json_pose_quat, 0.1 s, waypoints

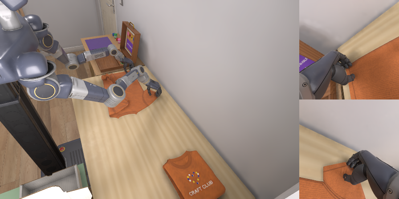R 667 -13 16, 0 1 -100, 96 -29 0, 29, tips 15 24 125, 21 69 125, 4 68 125, -12 69 122, -28 70 109. L 609 324 16, 0 0 -100, -100 -4 0, 27, tips 15 -26 125, 21 -68 126, 4 -67 125, -13 -67 121, -28 -69 109. Base. Camera 198 -840 828, 35 65 -68, 90 -44 4
{"right": {"position": [0.667, -0.013, 0.016], "rotation": [0.002, -0.802, -0.597, -0.003], "gripper": 0.029, "thumb": [0.015, 0.024, 0.125], "index": [0.021, 0.069, 0.125], "middle": [0.004, 0.068, 0.125], "ring": [-0.012, 0.069, 0.122], "little": [-0.028, 0.070, 0.109]}, "left": {"position": [0.609, 0.324, 0.016], "rotation": [0.000, -0.721, 0.693, -0.001], "gripper": 0.027, "thumb": [0.015, -0.026, 0.125], "index": [0.021, -0.068, 0.126], "middle": [0.004, -0.067, 0.125], "ring": [-0.013, -0.067, 0.121], "little": [-0.028, -0.069, 0.109]}, "base": [0.000, 0.000, 0.000]}

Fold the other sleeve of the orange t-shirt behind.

{"right": {"position": [0.662, -0.013, 0.012], "rotation": [0.001, -0.800, -0.599, 0.001], "gripper": 0.015, "thumb": [0.015, 0.032, 0.124], "index": [0.021, 0.063, 0.125], "middle": [0.004, 0.060, 0.125], "ring": [-0.012, 0.061, 0.122], "little": [-0.028, 0.062, 0.109]}, "left": {"position": [0.613, 0.324, 0.012], "rotation": [0.000, -0.717, 0.697, 0.001], "gripper": 0.011, "thumb": [0.015, -0.033, 0.125], "index": [0.021, -0.058, 0.126], "middle": [0.004, -0.059, 0.125], "ring": [-0.013, -0.059, 0.122], "little": [-0.028, -0.061, 0.109]}}
